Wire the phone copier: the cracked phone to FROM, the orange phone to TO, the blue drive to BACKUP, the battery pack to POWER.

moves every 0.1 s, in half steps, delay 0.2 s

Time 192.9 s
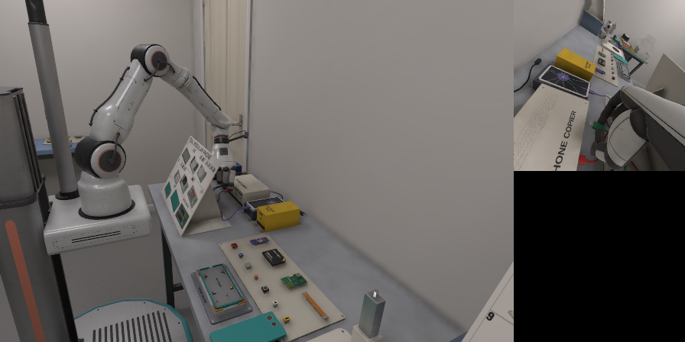C520 R472626548503600505514504401000t523552653i525583657m509564589r486561579l469560572e410499512

R539486515495536503500t501511496i502488494
R547492514496536502500
R554496512496534502500
R557502509496532502500
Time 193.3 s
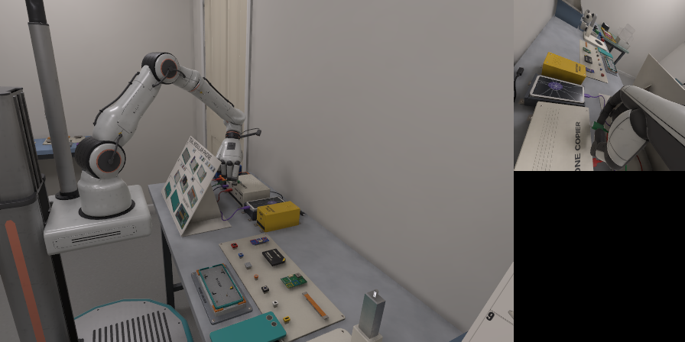C520 R479622551501600501488501401000t523552653i526583657m509564589r486561579l469560572e418506517

R556508506497530500500
R542512502499520502500
R526516500500512500500
R510520500
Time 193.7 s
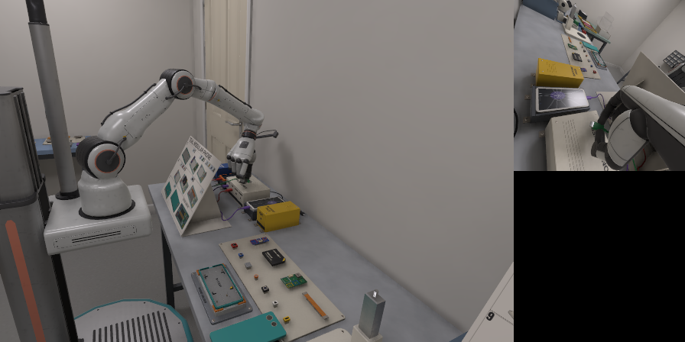C520 R491622554499600497464497407000t522552654i525582657m509564589r486561579l469560572e430519522

R503524500
R500516497
R500504497
hold
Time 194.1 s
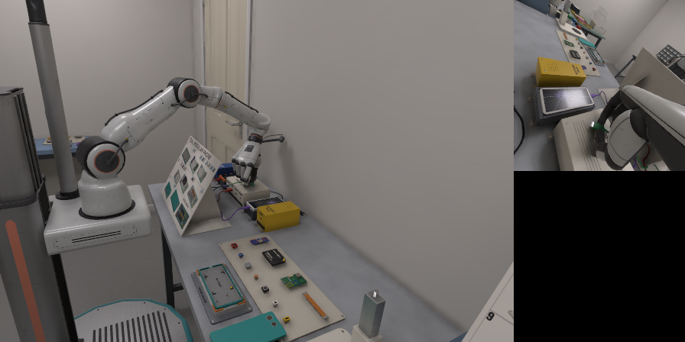C520 R495627554498600497459497409000t522552654i525582657m509564589r486561579l469560572e434525523

Rt501510496
Rt501508497i502491496
Rt501503499i501497499
Rt501500500i500501500l500500501
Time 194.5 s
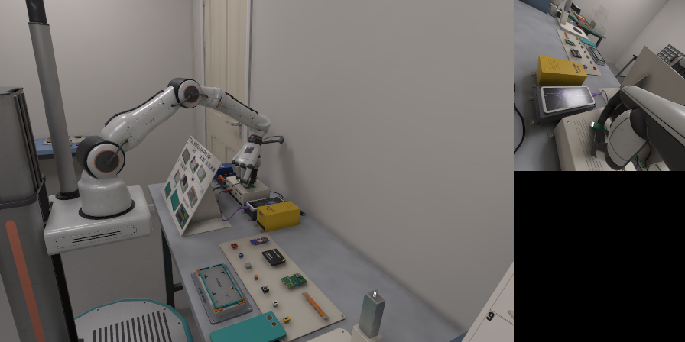C520 R495627554499600497459497409000t521552654i526582657m509564589r486561579l469560572e434525523

Rt501499500l500500501
Rt500498499i499501499l501500500
Rt500497499i500502499l501500500
Rt500494500i499505499m500499502r500499502l501499501
